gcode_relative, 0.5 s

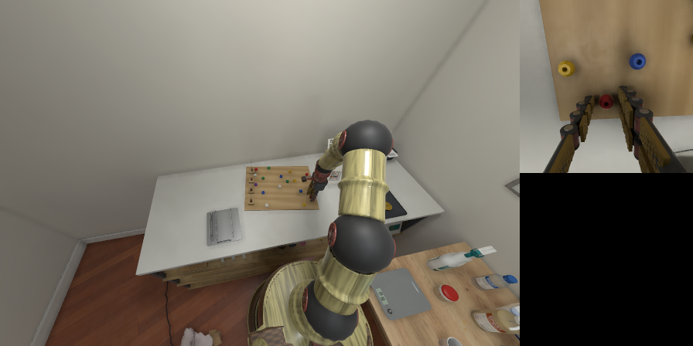R 538 -240 851, 0 0 -100, 98 -18 0, 36. Base. Head -11 50. Camera 55 173 1749, 62 -12 -77, -19 -98 0

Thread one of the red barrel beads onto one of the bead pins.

G91 G1 X-0.1 Y0.5 Z-2.9 A0.1 B0.1 C0.0 S15.9
